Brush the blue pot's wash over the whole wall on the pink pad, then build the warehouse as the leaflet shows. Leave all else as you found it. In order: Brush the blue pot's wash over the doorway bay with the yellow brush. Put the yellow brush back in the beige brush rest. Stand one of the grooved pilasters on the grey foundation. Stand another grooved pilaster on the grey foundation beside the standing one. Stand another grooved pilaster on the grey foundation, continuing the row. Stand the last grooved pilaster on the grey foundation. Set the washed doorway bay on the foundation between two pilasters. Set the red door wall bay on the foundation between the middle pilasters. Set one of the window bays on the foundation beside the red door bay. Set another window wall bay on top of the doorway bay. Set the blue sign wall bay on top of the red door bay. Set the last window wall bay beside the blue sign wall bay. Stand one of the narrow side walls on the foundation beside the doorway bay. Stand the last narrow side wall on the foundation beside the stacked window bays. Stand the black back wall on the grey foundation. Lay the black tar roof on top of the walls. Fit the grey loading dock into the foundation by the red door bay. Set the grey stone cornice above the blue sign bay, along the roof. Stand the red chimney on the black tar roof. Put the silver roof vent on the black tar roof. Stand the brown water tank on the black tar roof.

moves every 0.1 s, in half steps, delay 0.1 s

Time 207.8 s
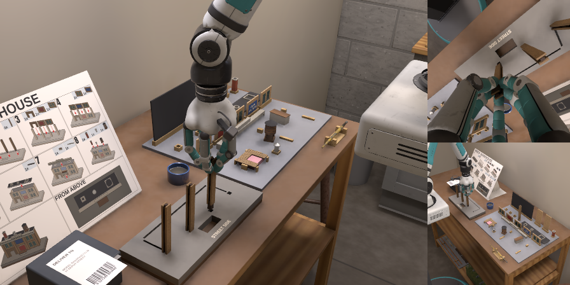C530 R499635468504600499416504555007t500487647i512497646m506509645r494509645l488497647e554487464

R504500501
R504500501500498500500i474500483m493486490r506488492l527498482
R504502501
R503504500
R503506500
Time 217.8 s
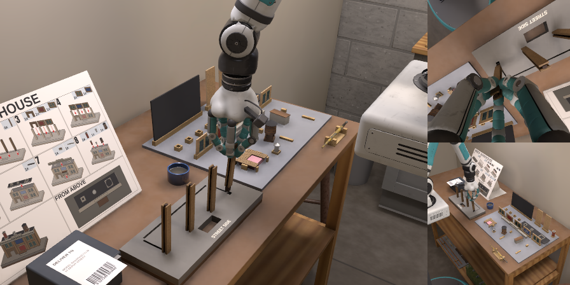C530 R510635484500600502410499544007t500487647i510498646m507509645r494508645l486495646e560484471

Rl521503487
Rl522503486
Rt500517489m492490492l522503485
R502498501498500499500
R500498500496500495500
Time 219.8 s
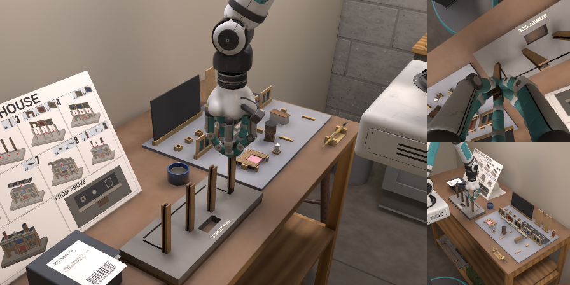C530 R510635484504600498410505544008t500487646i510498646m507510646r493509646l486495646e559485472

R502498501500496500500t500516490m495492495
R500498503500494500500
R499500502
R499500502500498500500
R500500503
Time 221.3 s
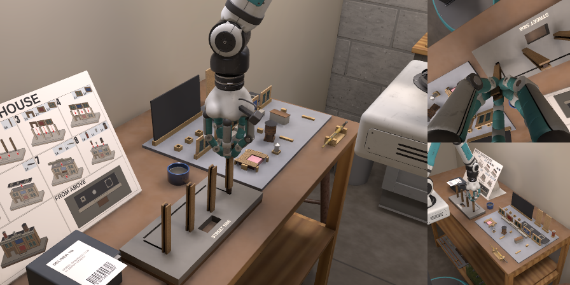C530 R509636485505600498409505541008t500487646i510498646m507509645r493509646l486495646e557486473

hold
hold
R502494501
R502488501
hold
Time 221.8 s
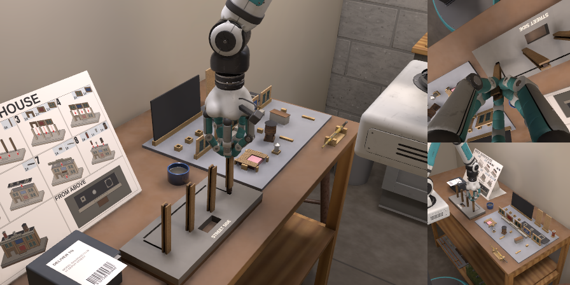C530 R509635485504600498409505541008t500487646i510498646m507510645r493509646l486495646e558485472

R503494500
hold
hold
R506500499500500503500
R508500499501498506500
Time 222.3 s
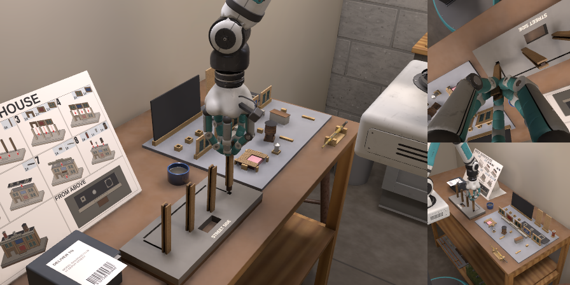C530 R509635484504600498409504541008t500487646i510498646m507510645r493509646l486495646e558485472

R508500499501498506500
R507500498501498506500
hold
hold
hold
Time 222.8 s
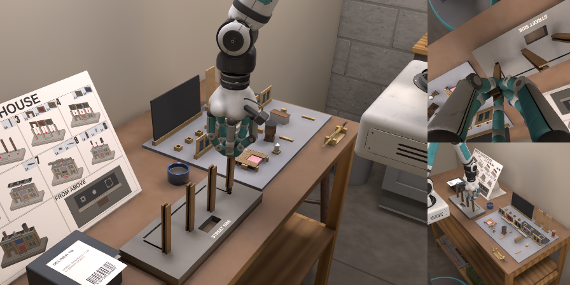C530 R510635484500600499408501539008t500487646i510498646m507510645r493509646l486495646e560484472

R504500501t499518488m495489494r505490494l523503485
hold
R504500501
R504502501
R503504500
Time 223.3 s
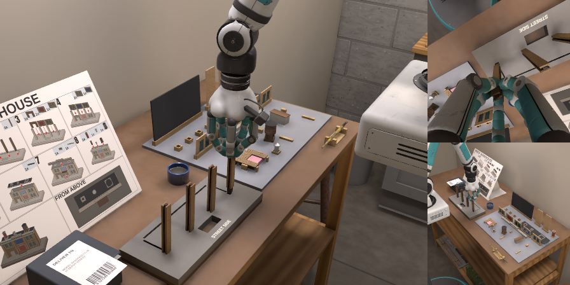C530 R510636484500600499408501539008t500487646i510498646m507510646r493509646l486495646e559485472

R502506501
R502508501
R503498500t499520487i479497487m493487491r506488492l525502483
Rt499520487i478498486m491487490r507486491
Rt499520487m490488490
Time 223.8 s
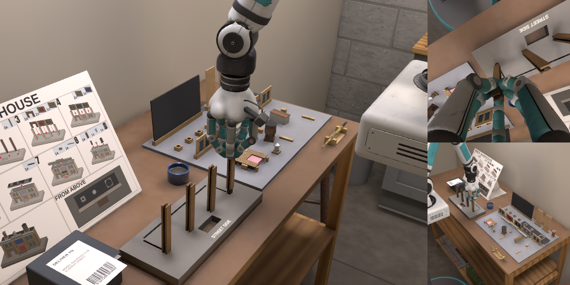C530 R510636484501600499408501539007t500488646i510498646m508509646r493509646l486495645e559485472

Rt499520487
hold
hold
R503498502
Rt499520487i478497487m490489491l526502483
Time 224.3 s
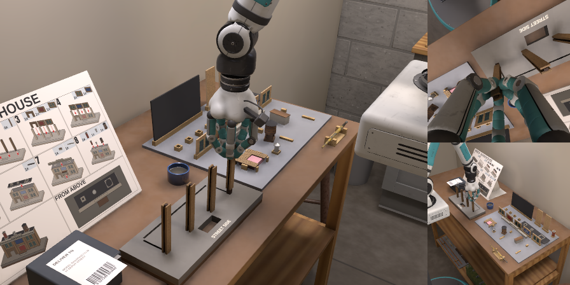C530 R510636484501600499408501539007t500488646i510497646m508509645r493509646l486495645e559485472

R504500501
R503502500
hold
R502500501
R504500501
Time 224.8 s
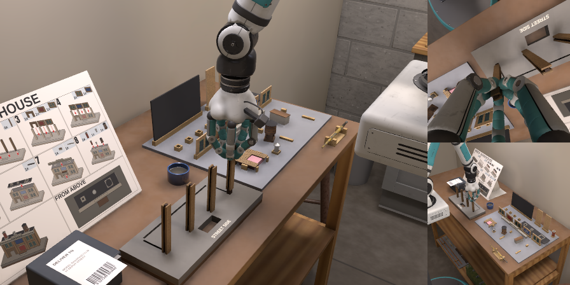C530 R510637484501600499408501539007t500488646i510497646m507509646r493509646l486495646e558485472

R504502501
hold
R502502501
Rt499520486l526502482
R503502500
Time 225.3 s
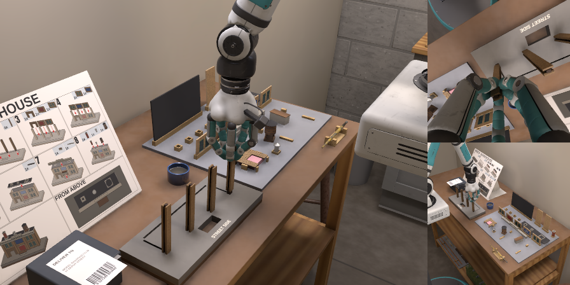C530 R510638484500600499408501539007t500488646i510497646m508509645r493509646l486495646e558486472

hold
hold
R503500502
R503502502
R503502500
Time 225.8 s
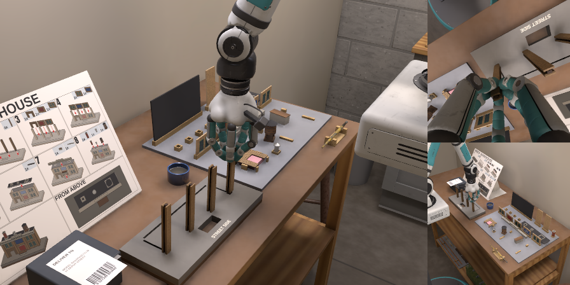C530 R510638484500600499408501539007t500488646i510497646m508509645r493509646l486495646e557486473

R503502500
hold
R502500501
R502500501t499520486m490490491l526501482
R504502501
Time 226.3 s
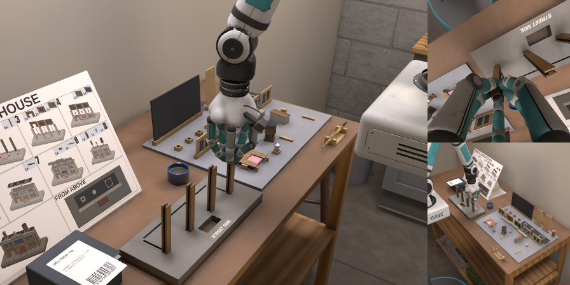C530 R510639484501600499408501539007t500488646i510497646m507509645r493509646l486495645e557486473

R504502501
hold
R502500501
Rt499520487i479497487
R503500500t499520487
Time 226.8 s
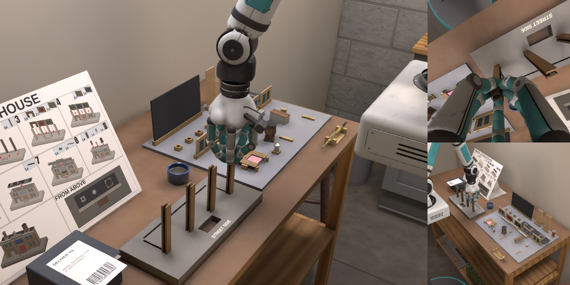C530 R510640484500600499408501539007t500488646i510497646m507509645r493509646l486495645e556487473

Rt499520487
Rt499520486m490490492
R502500501t499520486
R502502501t499520486
Rt499520486
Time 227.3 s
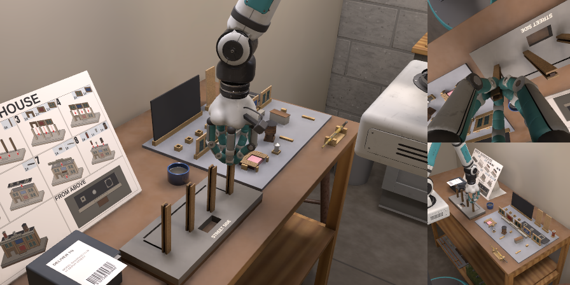C530 R510640484500600499408501539007t500488646i510497646m507509645r493509646l486495645e556487473

Rt499518488i481498489m491491493r505488493l524501484
Rt499520487i479498487m489490491r507486491l526501482
R504500501t499520487
R503498500t499520487
R502498501t499520487l526502482
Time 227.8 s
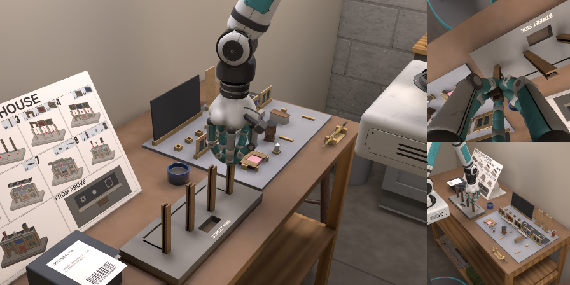C530 R510640484501600499408501539007t500488646i510498646m507509645r493509646l486495645e556487473

R500496503t499518489i482497490m492493494r505489494l523501485
R503494502t499515491i485497492m493495495r503491495l520501488
R503496502t499516490i484497491m492494494r504490494l521501487
R503498502t499518488i482498489m491492493r506487492l524502484
R503502502t499516490i485497492m493495496r503491495l522501487
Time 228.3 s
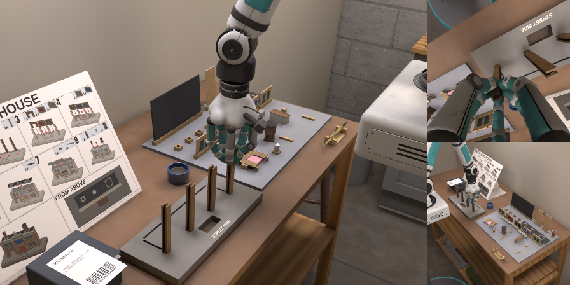C530 R510640484501600499408501539008t500488646i510498646m507510645r493509646l486495646e556487473

R503502500t499515491l520501488
R503502500t499516490i483498490m492493494r505488493l522501486
Rt499519487i481498488m490490491r506486491l526503482
R506500499t499520487i479499487m489488490r508484490l527504481
R507498498t499519487l526503482
